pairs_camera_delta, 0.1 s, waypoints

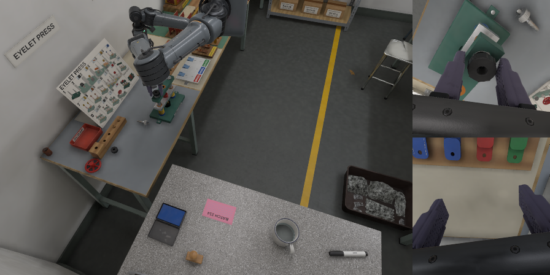R -388 -570 1595, 4 56 83, -12 82 -55, 94. L -253 -228 1291, 3 56 83, -100 8 -2, 42. Base. Camera 1919, -4 -56 -83

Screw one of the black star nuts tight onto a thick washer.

R: position x=+0 y=-1 z=-1 | L: position x=-1 y=+1 z=+0 rotation rx=-1.0 ry=-17.0 rz=-25.1 grip=-16 | base forward=+0 left=+0 turn_left=+0.0
